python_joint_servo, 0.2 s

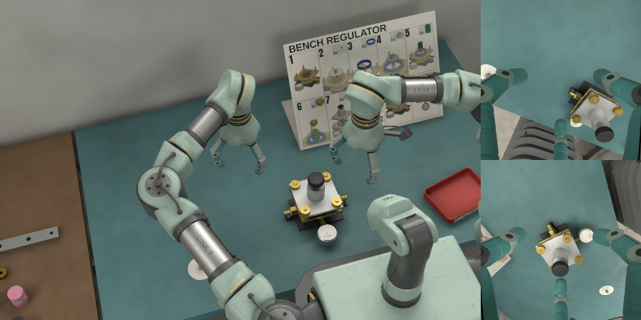R joints 104 27 -82 108 -117 125 96, 434 -92 227, 0 0 -100, -55 83 0, 89, tips 0 -55 147, 44 26 147, -44 26 147. L joints 100 28 -86 82 -126 124 -19, 559 160 191, 0 0 -100, 86 -50 0, 89, tips 0 51 146, 46 -27 147, -46 -27 147. Torso joints 297. Base. Camera -473 340 1523, 61 -10 -79, -26 -96 -7
right.servo_j([1.822, 0.479, -1.425, 1.885, -2.037, 2.174, 1.673])
right.gripper.move(0.089)
right.move_thumb(0.000, -0.055, 0.147)
right.move_index(0.044, 0.026, 0.147)
right.move_middle(-0.044, 0.026, 0.147)
left.servo_j([1.741, 0.496, -1.501, 1.432, -2.202, 2.164, -0.331])
left.gripper.move(0.089)
left.move_thumb(0.000, 0.051, 0.146)
left.move_index(0.046, -0.027, 0.147)
left.move_middle(-0.046, -0.027, 0.147)
torso.move(0.297)
base.move(0.000, 0.000, 0.000)

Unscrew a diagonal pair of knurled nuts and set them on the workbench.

right.servo_j([1.797, 0.450, -1.436, 1.886, -2.045, 2.133, 1.614])
right.gripper.move(0.090)
right.move_thumb(0.000, -0.054, 0.147)
right.move_index(0.044, 0.026, 0.146)
right.move_middle(-0.044, 0.026, 0.146)
left.servo_j([1.706, 0.449, -1.446, 1.444, -2.256, 2.208, -0.098])
left.gripper.move(0.047)
left.move_thumb(0.000, 0.031, 0.143)
left.move_index(0.019, -0.011, 0.141)
left.move_middle(-0.019, -0.011, 0.141)
torso.move(0.295)
